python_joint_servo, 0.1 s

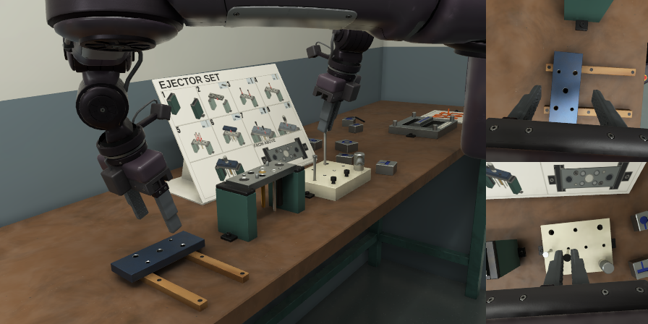R joints 117 54 -118 114 -69 -4 -30, 508 -237 149, 31 0 -95, -2 -100 0, 11. L joints 96 51 -106 85 -68 20 -145, 536 237 87, -1 -33 -94, -100 3 0, 75. Torso joints 748. Base. Camera -15 655 375, 63 -72 -29, -76 -65 -4
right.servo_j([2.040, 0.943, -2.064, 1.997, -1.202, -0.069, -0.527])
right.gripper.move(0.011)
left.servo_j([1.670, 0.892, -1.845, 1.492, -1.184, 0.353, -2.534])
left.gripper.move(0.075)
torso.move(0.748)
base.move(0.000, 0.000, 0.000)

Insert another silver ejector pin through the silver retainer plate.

right.servo_j([2.136, 0.919, -2.030, 1.997, -1.274, 0.033, -0.516])
right.gripper.move(0.000)
left.servo_j([1.665, 0.891, -1.847, 1.488, -1.179, 0.351, -2.536])
torso.move(0.750)
